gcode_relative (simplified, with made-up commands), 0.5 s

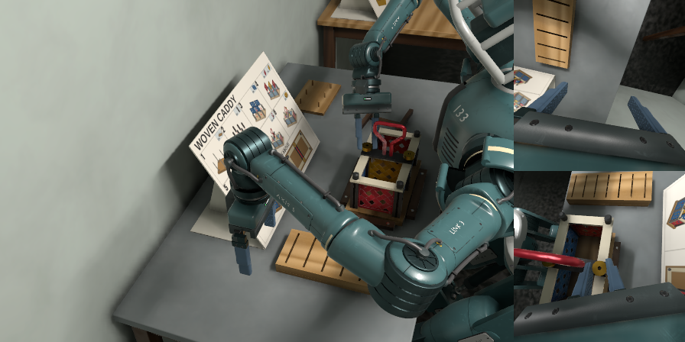R 319 -53 127, -18 54 -82, 95 32 0, 24. L 417 399 214, 0 0 -100, 0 100 0, 110. Base. Camera 116 1028 954, 32 -70 -63, -93 -36 -8

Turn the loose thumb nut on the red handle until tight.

T1 G91 G1 X0.6 Y0.9 Z-0.1 A-0.3 B-0.2 C29.8 S39.0
